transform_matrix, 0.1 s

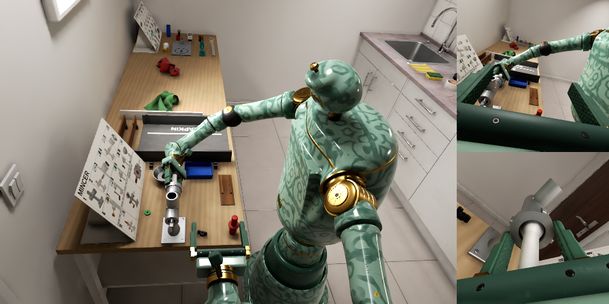R 553 -61 938, -6 100 0, 54 3 84, 59. L 397 281 1163, 6 -100 0, -100 -6 0, 110. Base. Camera 439 743 1811, -8 -76 -65, -100 3 8
right matrix: -0.838 0.542 -0.059 0.553 -0.050 0.030 0.998 -0.061 0.543 0.840 0.002 0.938; gripper: 0.059
left matrix: -0.004 -0.998 0.059 0.397 -0.002 -0.059 -0.998 0.281 1.000 -0.004 -0.002 1.163; gripper: 0.110
base: 0.000 0.000 0.000

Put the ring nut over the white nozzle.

right matrix: -0.838 0.542 -0.059 0.552 -0.051 0.030 0.998 -0.061 0.543 0.840 0.003 0.937; gripper: 0.075
left matrix: -0.005 -0.998 0.059 0.397 -0.002 -0.059 -0.998 0.281 1.000 -0.005 -0.002 1.163
